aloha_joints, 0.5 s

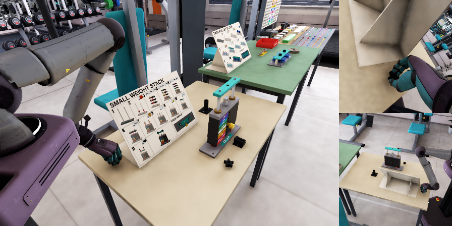R joints 23 85 26 122 61 -72 13, 313 -65 28, 0 0 -100, 12 -99 0, 13, tips 18 31 124, 23 61 124, 4 58 125, -10 40 60, -21 40 55. Torso joints 832. Base. Camera -231 -385 640, 82 10 -56, 8 -100 -5
[0.405, 1.485, 0.455, 2.129, 1.057, -1.259, 0.222, 0.14, 0.018, 0.031, 0.124, 0.023, 0.061, 0.124, 0.004, 0.058, 0.125, -0.010, 0.040, 0.060, -0.021, 0.040, 0.055, 0.832, 0.000, 0.000, 0.000]

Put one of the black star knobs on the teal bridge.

[0.402, 1.421, 0.493, 2.210, 1.100, -1.282, 0.239, 0.00, 0.014, 0.056, 0.114, 0.022, 0.054, 0.121, 0.005, 0.040, 0.116, -0.010, 0.041, 0.057, -0.021, 0.041, 0.052, 0.832, 0.000, 0.000, 0.000]
